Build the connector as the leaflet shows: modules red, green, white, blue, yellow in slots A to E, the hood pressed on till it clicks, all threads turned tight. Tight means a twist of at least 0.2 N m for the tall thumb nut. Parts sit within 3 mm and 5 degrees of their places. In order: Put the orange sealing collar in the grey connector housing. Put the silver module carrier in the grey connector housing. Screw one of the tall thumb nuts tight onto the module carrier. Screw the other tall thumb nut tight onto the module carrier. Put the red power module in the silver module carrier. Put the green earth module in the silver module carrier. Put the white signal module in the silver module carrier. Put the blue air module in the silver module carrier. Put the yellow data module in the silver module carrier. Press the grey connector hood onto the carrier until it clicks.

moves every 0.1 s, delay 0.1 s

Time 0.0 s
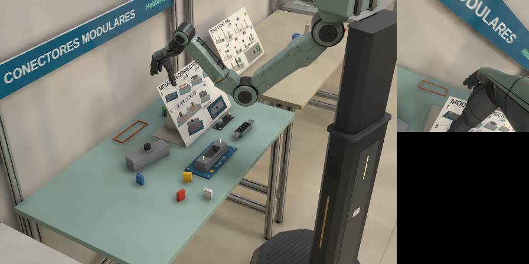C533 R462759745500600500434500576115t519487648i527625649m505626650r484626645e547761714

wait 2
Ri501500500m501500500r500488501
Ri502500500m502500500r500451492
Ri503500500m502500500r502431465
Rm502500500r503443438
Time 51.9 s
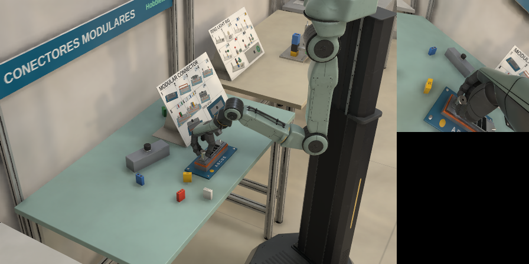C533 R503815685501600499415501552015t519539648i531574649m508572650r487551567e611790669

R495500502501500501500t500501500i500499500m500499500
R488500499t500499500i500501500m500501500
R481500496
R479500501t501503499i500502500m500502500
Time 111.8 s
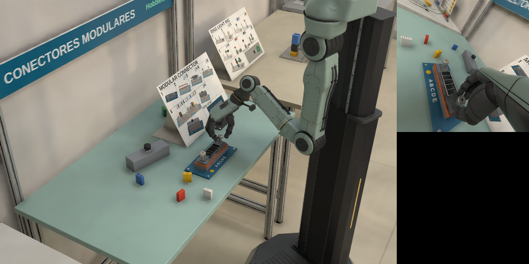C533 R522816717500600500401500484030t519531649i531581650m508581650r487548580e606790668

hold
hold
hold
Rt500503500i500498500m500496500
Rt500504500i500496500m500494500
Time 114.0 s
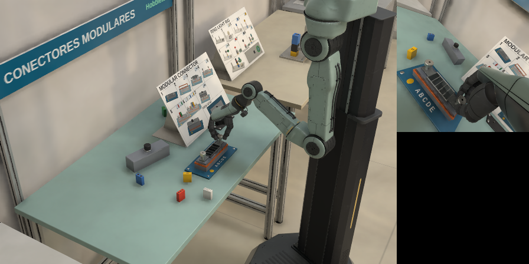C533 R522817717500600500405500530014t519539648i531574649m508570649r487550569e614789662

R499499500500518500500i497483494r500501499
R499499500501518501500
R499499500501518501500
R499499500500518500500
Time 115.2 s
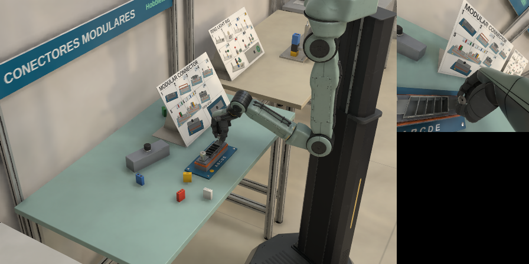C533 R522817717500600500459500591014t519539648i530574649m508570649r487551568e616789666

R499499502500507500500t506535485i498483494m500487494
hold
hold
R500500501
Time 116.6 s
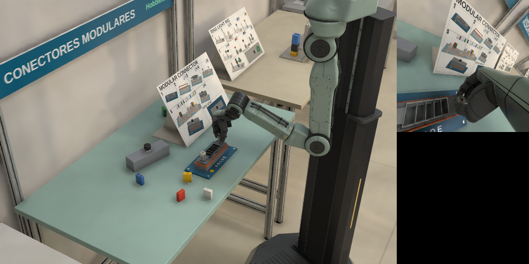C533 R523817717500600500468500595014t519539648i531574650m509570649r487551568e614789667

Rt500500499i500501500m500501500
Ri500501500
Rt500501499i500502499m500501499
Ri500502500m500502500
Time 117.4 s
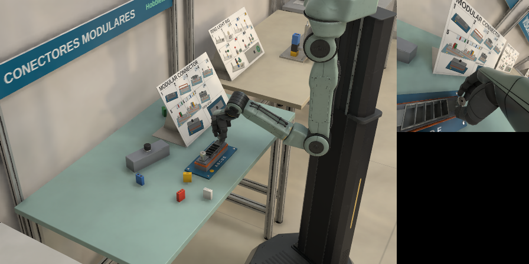C533 R522816717500600500467500595027t519533648i531580650m509578649r487550570e613789667

R500500500500497500500t500500501r500499506
R500500500500492500500i499499500r500499505
R500500500500488500500t500501500
R500500500500485500500
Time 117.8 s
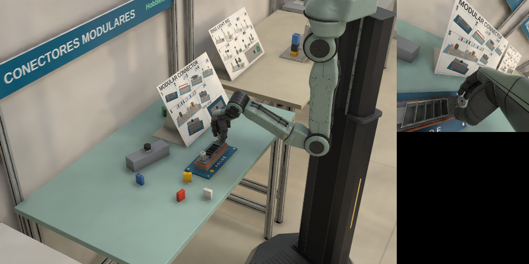C533 R522816717500600500462500593031t519530649i531581650m509581650r487548578e614789666

R500500500500483500500
R500500500500482500500
R501500500500482500500
R501500500500482501500
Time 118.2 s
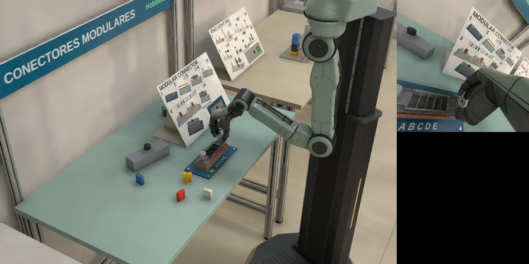C533 R522816717501600500440500580031t519531649i530581650m509581650r487548579e618789664

R500500500500483501500
R500500500500483500500
R500500500500485500500
R500500500500489500500
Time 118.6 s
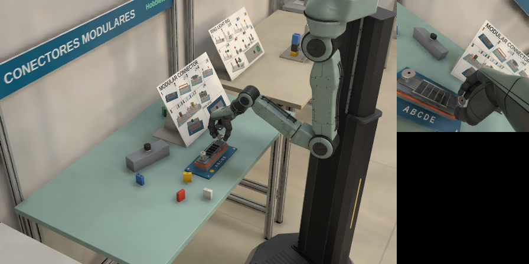C533 R522816717500600500420500561031t519531649i530581650m509581650r487548579e618789662

R493500499500494500500
R483500496
R479500499
R479500506
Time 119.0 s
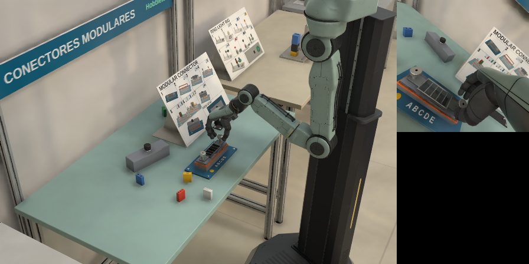C533 R519816716500600500414500552034t519528649i530581650m509581650r487548579e616789663

R485499514t501508499
R493499520t498511499
R504500521t493512498
R515500517t490506499
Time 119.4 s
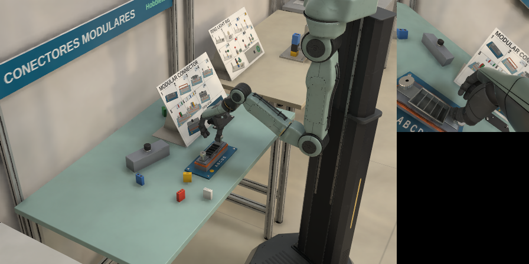C533 R512816720500600500415500552031t527531649i530581650m509581650r487548579e609790667

R521501507t490498500
R521501495t494493501
R515500487t497492501
R506501482t500494501
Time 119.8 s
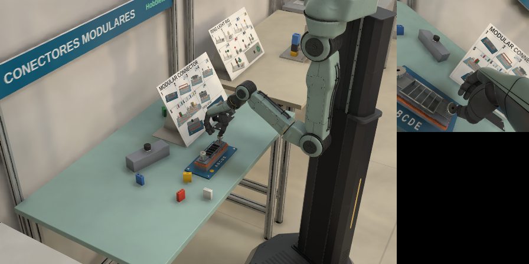C533 R519816724500600500414500552025t516537648i530581650m509581650r487548579e612790664

R501501485500495500500t502496501
R502500492500489500500t504498501
R504500497499485500500t504499500
R503500498499482500500t503501500
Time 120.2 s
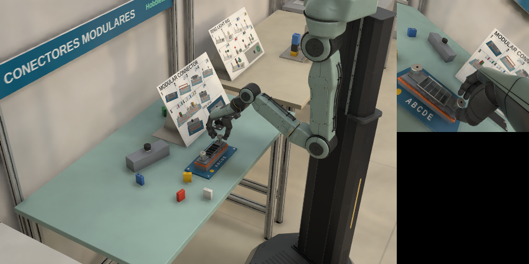C533 R521816718500600501410500545032t516530649i530581650m509581650r487548579e616789662

R502500499500481500500
R501500500500482500500
R500500500499482500500
R500500500499481500500
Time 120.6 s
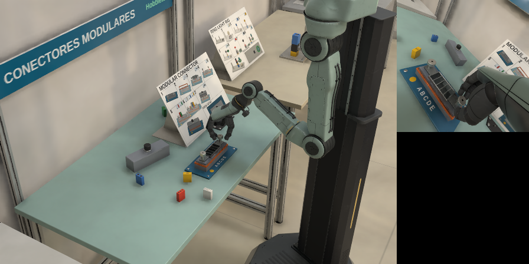C533 R522816717500600500402500518031t519531649i530581650m509581650r487548579e613789663

R500500501500482499500
R500500501500482499500
R500500500500487500500
R500500500500494500500
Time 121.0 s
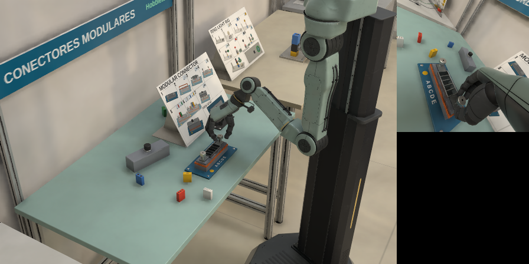C533 R522816717500600500401500489031t519531649i530581650m509581650r487548579e607790667

hold
hold
Rm500499500
Rt500504500i500497500m500496500
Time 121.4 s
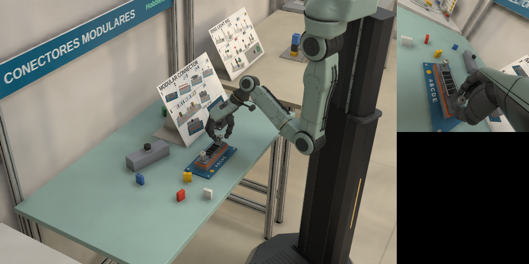C533 R522816717500600500401500484031t519531649i530581650m509581650r487548579e606790669

Rt500505500i500496500m500495500
Rt500505500i500496500m500495500
Rt500505500i500495500m500495500
Rt500504500i500495500m500495500
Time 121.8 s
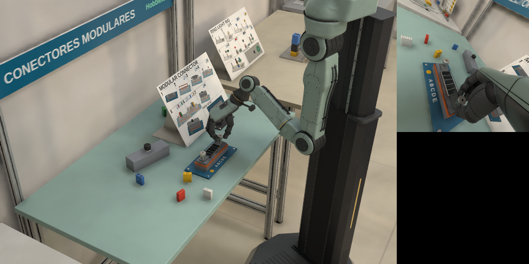C533 R522816717500600500401500484021t519536649i530577650m509575650r487548579e606790669

Rt500501500i501500500m500499500
Rt501513496i499494498m499493497r500500499
Rt503527490i498487495m499487493r500500497
Rt504535485i497483493m499483491r500500496
Ri497483494m499484492r500500496
R500499500500505500500i497482494m499484493r500500497
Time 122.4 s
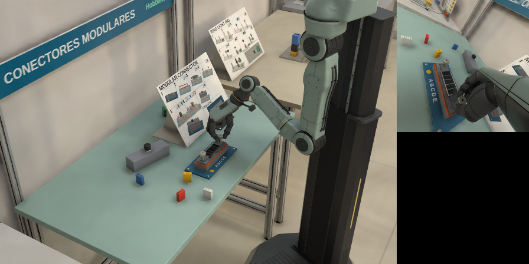C533 R522817717500600500401500484014t520540648i531574649m508572649r487548576e606790669

R500499500500513500500r500500497
R499499500500517500500r500501497
R499499499500518500500
R499499499500518501500r500501497
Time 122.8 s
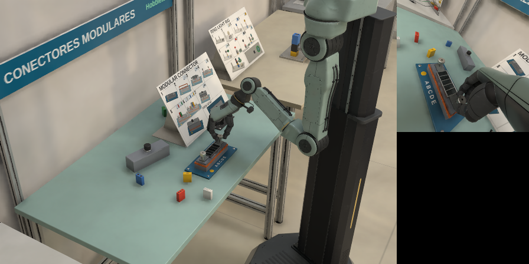C533 R522817717500600500400500500013t520540648i531575650m508571649r487549572e609790666

R499499500500518501500
R499499500501518500500r500501497
R499499500501518500500
R499499500500518500500
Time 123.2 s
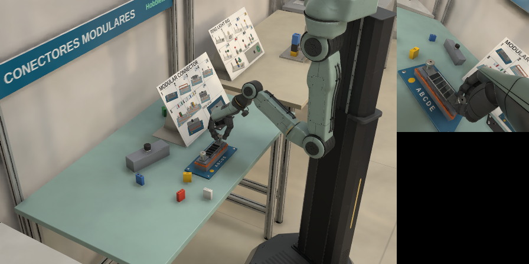C533 R522817717500600500404500527013t519540648i531574650m508571649r487550569e614789662

R499499500500518500500m499486494r499502499
R499499500501518500500
R499499501501519500500
R499499501500519500500
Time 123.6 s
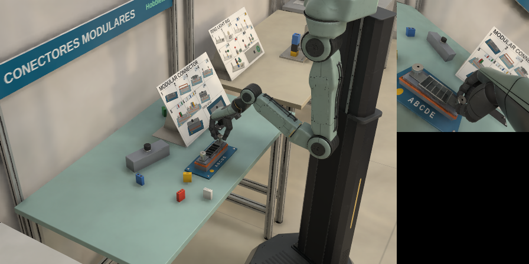C533 R522817717500600500415500553013t519540648i531574650m508570649r486552567e618789661

R499499501500518500500
R498499501500518500500
R498499501500518500500
R499499501500518500500
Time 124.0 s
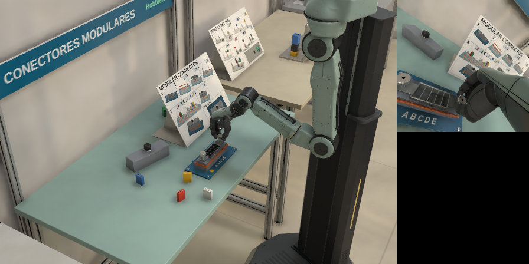C533 R522817717500600500433500574013t519539648i531574650m508570649r486552567e619789663

R499499502501518500500
R498499502501519500500
R499499502500519500500t505535485m500488494
R499499502500513500500
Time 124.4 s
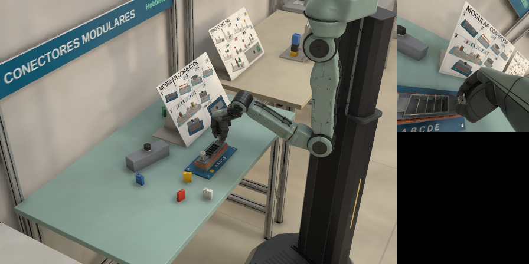C533 R522817717500600500456500590013t519539648i531573650m508570649r486552567e616789666

R499499502500506499500
hold
hold
R500500501
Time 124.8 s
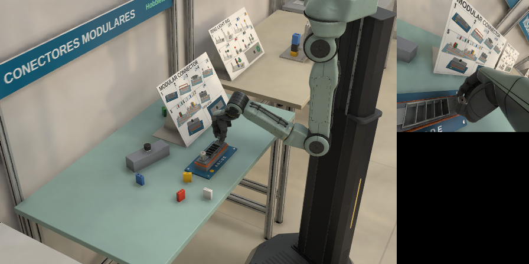C533 R522817717500600500467500595013t519539648i531573650m508570649r486552567e614789667

hold
hold
hold
R500500500
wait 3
Rt506531488i497484494m499488495
R499500501t502515496i498492498m500495498
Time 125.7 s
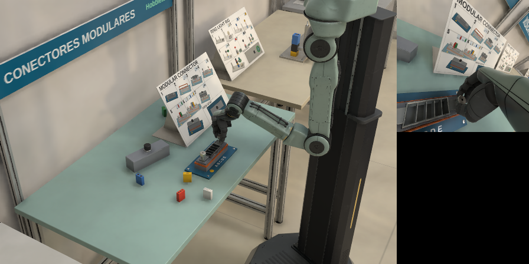C533 R522817716500600500467500595013t519540648i531574650m508570649r486552567e614789667

R499499502t499500500i499500500m501500500
R499499502t500500499i500501500m500501500
Rt500500499i500501500
R499500501i500501500m500501500
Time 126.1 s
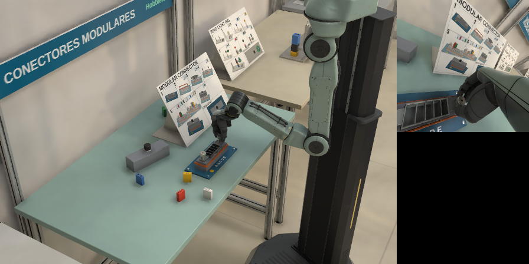C533 R522816717500600500467500595018t519536649i531575650m508571650r486552567e613790667

Rt500501500i500502500m500502500
Rt500497500i500506500m500508500r500499502
Rt501495500i500506500m500510500r500498506
Rm500507500
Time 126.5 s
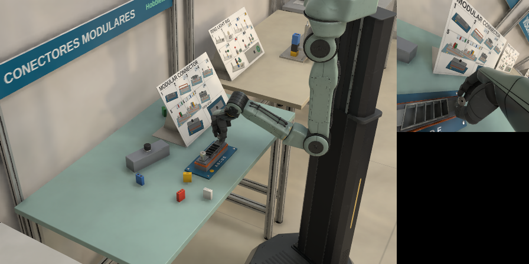C533 R522816717500600500467500595025t518533649i531579650m508577649r486551568e613790667

Rt501498500i500501500r501499507
Rr501499506
Rt500501500r500499505
R500500500500497500500r500499503
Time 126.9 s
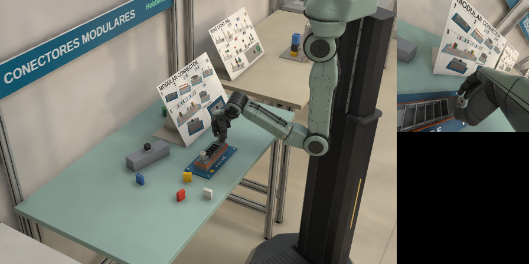C533 R522816717500600500467500595032t519530648i531581650m508582649r487549577e613790667

R500500500500492500500
R500500500500487500500
R501499500500484501500
R501499500500483501500
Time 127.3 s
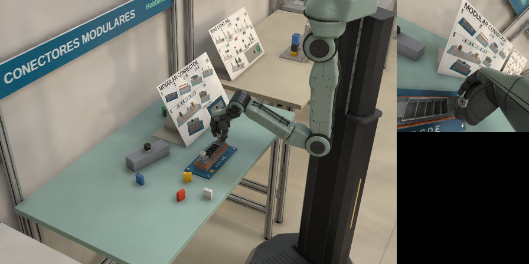C533 R522816717500600500454500589031t519531648i531581650m508582649r487548579e615789666

R500500500500482500500
R500500500500482500500
R500500500500482501500
R500500500500483501500
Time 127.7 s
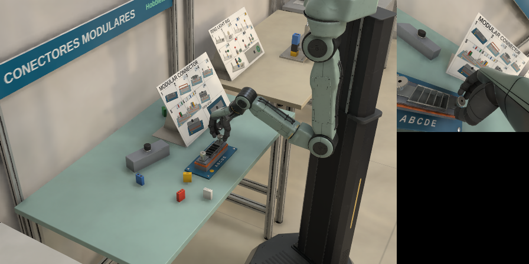C533 R522816717500600500431500573031t519531648i531581650m508582649r487548579e618789663

R500500500500483500500
R500500500500486500500
R500500500500490500500
R493500498500494500500
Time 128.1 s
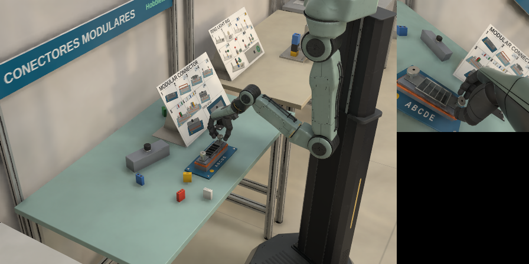C533 R522816717500600500416500555031t519531648i531581650m508582649r487548579e618789661

R482500496
R478500500
R480500507
R486500514t500508499
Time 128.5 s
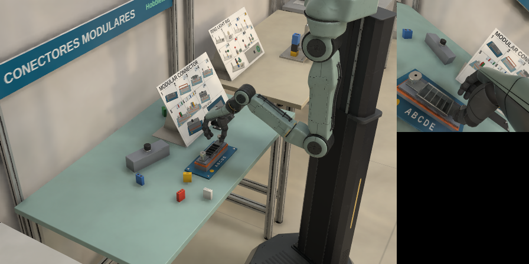C533 R515816716500600500414500551039t521523650i531581650m508582649r487548579e614789664

R494500520t497511499
R505499521t493513498
R515500517t489507499
R521501508t487500500
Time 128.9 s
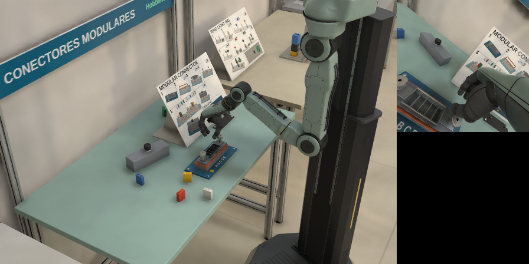C533 R513816723500600500415500552022t528540647i531581650m508582649r487548579e609790667

R522502496t490493501
R515501486t495491501
R505500481t498493501
R494500483t503495501
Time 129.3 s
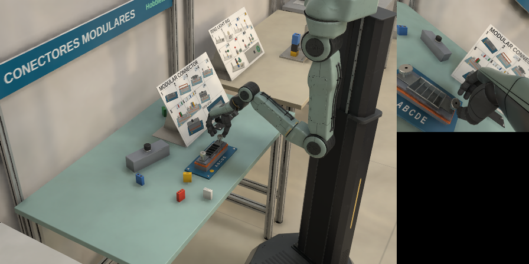C533 R521816720500600500414500552028t513534648i531581650m508582649r487548579e614789663

R486501488t506497501
R482500497t508501500
R480499505t508506500
R485499514t506511499
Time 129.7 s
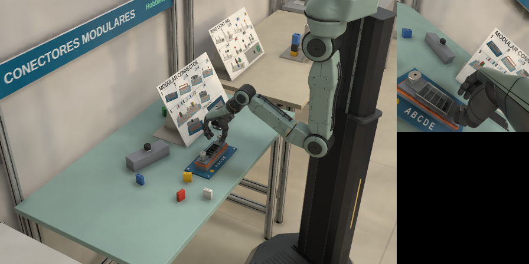C533 R516816716500600500414500552042t519521650i531581650m508582649r487548579e614789664

R493500521t501515498
R504500521t495515498
R514500517t492508498
R521501507t490500499
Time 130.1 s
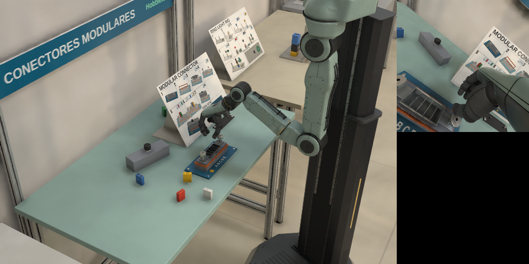C533 R513816723500600500415500552022t527540647i531581650m508582649r487548579e609790667

R522501495t492494501
R515501486t495490502
R506501481500499500500t498490502
R501500484500495500500t501492502
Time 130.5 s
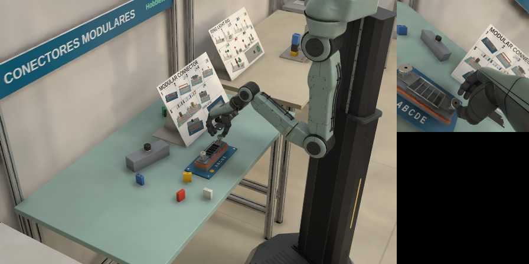C533 R521816721500600500414500552027t514536647i531581650m508582649r487548579e614789663

R502500492500489500500t504495501
R503500497499484500500t504498501
R503500499499482500500t503501500
R502500500500482500500t502502500
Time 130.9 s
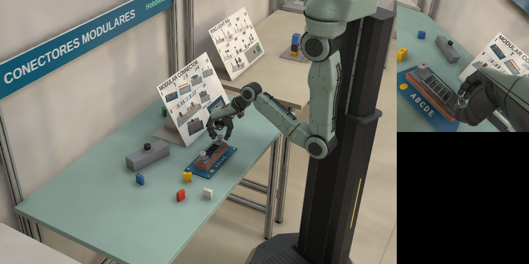C533 R522816717500600500406500535034t518529649i531581650m508582649r487548579e616789662

R501500500500482500500
R500500500500481500500
R500500500500481499500
R500500501499482499500
